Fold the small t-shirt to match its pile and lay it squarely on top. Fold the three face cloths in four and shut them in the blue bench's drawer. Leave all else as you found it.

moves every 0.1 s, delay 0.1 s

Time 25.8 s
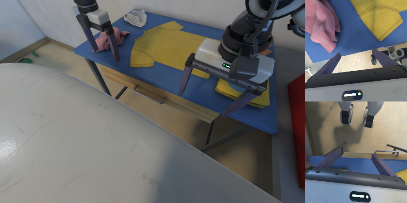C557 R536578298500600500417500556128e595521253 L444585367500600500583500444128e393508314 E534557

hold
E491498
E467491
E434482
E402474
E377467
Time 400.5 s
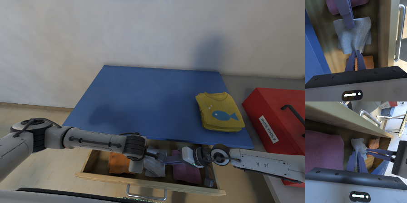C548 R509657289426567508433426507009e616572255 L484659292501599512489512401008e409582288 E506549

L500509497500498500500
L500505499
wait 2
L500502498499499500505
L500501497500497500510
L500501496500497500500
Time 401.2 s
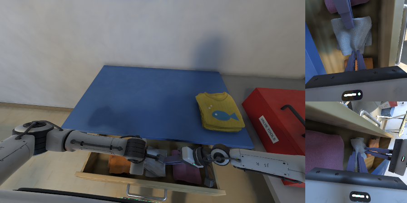C548 R509657289426567508433426507009e616572255 L484662291501599512492512401007e409584287 E506549

L500501496499497500515
L500501496499497500500
L500501496500497500506
L500501496500497500500
L500501496500497500505
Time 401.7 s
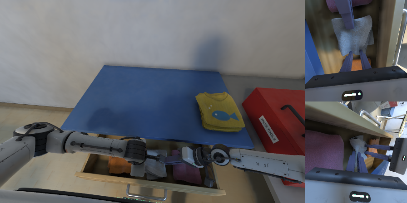C548 R509657289426567508433426507009e616572255 L484662289501599513498513401027e410585286 E506549

L500501496
L500501496499498501500
L499501497499498501500
hold
L499501499500500500500
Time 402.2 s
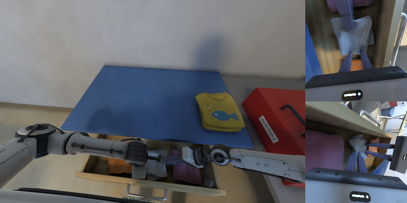C548 R509657289426567508433426507009e616572255 L484662288500599512502512401032e410586285 E506549

hold
hold
L499502498500499500500
L500502496500497500500
L500501495499496500500
L500501495498495500500
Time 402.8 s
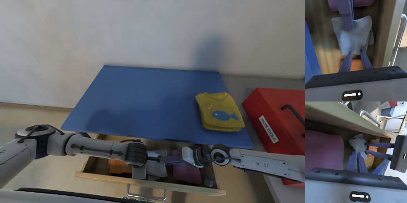C548 R509657289426567508433426507009e616572255 L485662287500599512506512401032e410587284 E506549

L499502495498495501500
L500502494499495501500
L500501494499495500500
L500501494499495500500e501501500
L500502495498495500500
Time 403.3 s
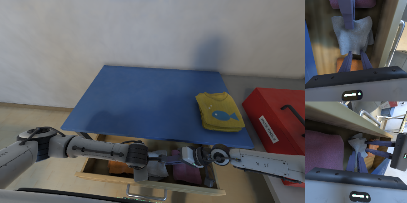C548 R509657289426567508433426507009e616572255 L485662285499599510515510402032e411588284 E506549

L501502495498496500500
L500501497499497500500
L500501498
hold
hold
L499495499
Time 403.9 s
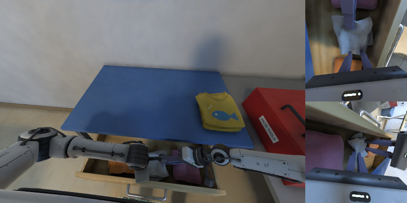C548 R509657289426567508433426507009e616572255 L485662284498600509520509402032e411588283 E506549

L499489499499500500500
L498486500498500500500
L497484501498501500496
L495481503498504500500
L492479503498508500492
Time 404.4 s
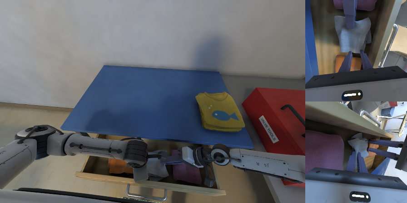C548 R509657289426567508433426507009e616572255 L484656284498600507520507402032e410586285 E506549

L489478504497509500500
L488477505497509500487
L488477504497510500500
L487479504497510500500
L486482505498511500500
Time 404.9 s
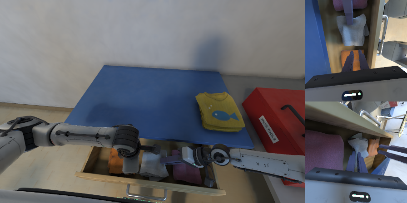C548 R509657289426567508433426507009e616572255 L479644286500600502503502400019e404578288 E506549

L487485506499513500495
L486488505499514500500
R499499500 L486489506500514500497
R497495500 L486490506500514500500
R495490500 L486490505500514500500
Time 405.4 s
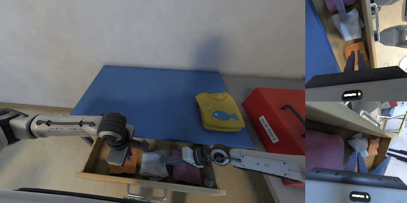C548 R509656289426567508433426507009e616571255 L470635289500600500476500403012e394569288 E506549

R494488501500500499500 L486489505500514501500
R493488501 L486489506500514501496
R492488500 L486490506500514500500
R491486501500500500500 L486490506500514500500
R490484501500500499500 L485490505500514500500
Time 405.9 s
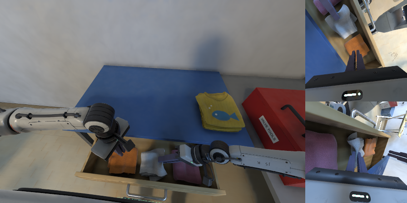C548 R506651289427568508433427507009e616570257 L463630292500600500454500411005e388563286 E506549

R489483501 L485489506500514500495
R487482501500500499500 L486490505500514500500
R486481502500500498500 L486491506500514500500
R485481502 L486493506500514500500
R485482501499500499500 L486494506500514500500
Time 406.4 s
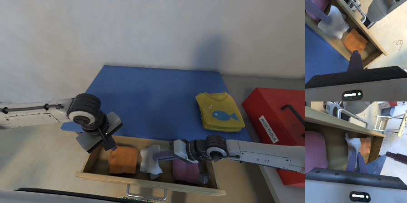C548 R499642290429570508430428507009e614569261 L456625295500600500432500427000e381557282 E506549

R484484501 L486495506500514501500
R483485502 L486495505500514501500
R482486502 L486496505500514500500
R481487502500500499500 L487496506500514500500
R481488502 L486496506500514500500
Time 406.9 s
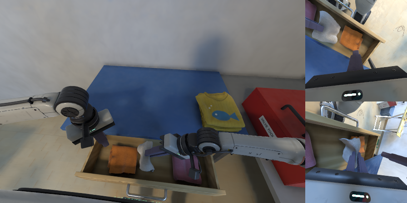C548 R490633291430571507430429508009e609570266 L448622298500600500415500447000e376552277 E506549

R482488502 L486495506500515500500
R482489501e485499514 L486495506500515500500
R481490502500500499500 L486496506500514500500
R482493502 L486496506500514500500
R482496502 L486496506500514500500
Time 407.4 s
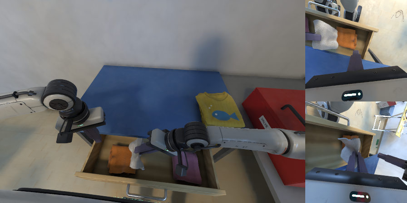C548 R480626292431572507428430508009e600570274 L440619301500600500404500472000e371549271 E506549

R482499502 L487496505500514500500
R481500502 L487496505500514500500
R481501502 L486495506500514500500
R482501502 L487496506500514500500
R482501502 L492498503500509501500
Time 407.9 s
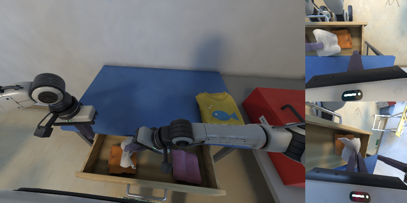C548 R470626293431572507428431508009e591573279 L433617304500600500400500499000e368546266 E506549

R483500501 L497499501
R489500501
hold
hold
hold
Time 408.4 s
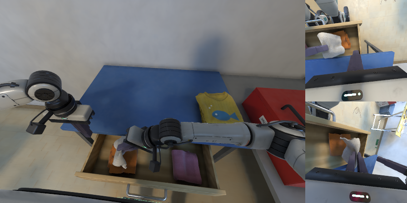C548 R463626294431572507428431508009e585574281 L431616305500600500400500507000e367545265 E506549

hold
hold
hold
hold
hold
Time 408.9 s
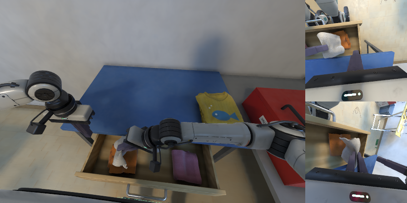C548 R463626293431572507428431508009e585574281 L431616305499600500400500507000e367545265 E506549

hold
hold
hold
hold
hold
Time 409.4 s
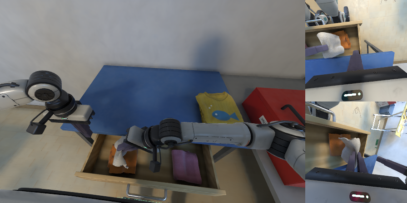C548 R463626293431572507428431508009e585574281 L431616305500600500400500507000e367545265 E506549

hold
hold
hold
hold
hold
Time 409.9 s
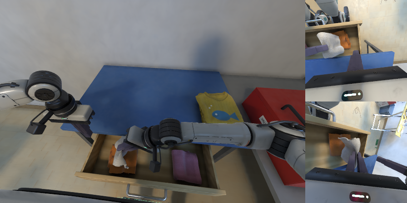C548 R463626294431572507428431508009e585574281 L431616305500600500400500507000e367545265 E506549

hold
hold
hold
hold
R499500500
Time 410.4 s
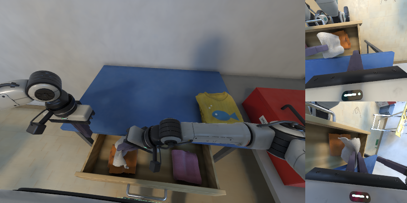C548 R463626294431572507428431508009e585574281 L431616305500600500400500507000e367545265 E506549

R494502500
R489505501
R486506501
R485505502
R487506502
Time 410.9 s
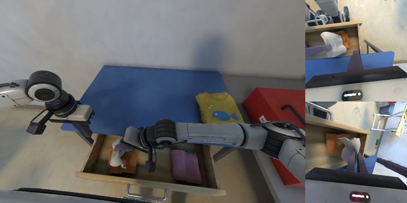C548 R459628294431572506428431508009e581576282 L431616305499600500400499507000e367545265 E506549

R489507501
R492508501
R495509501501500501500
R498510500
R501510500500500501500
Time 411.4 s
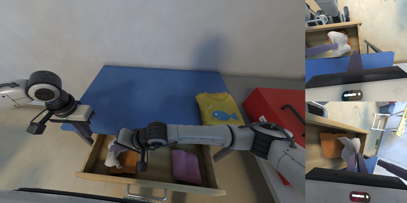C548 R454632294431572507429430507009e575578282 L431616305499600500400500507000e367545265 E506549

R506508500500500501500
R510507499500500501500
R513505498500500502500
R516504498
R518502498500500501500
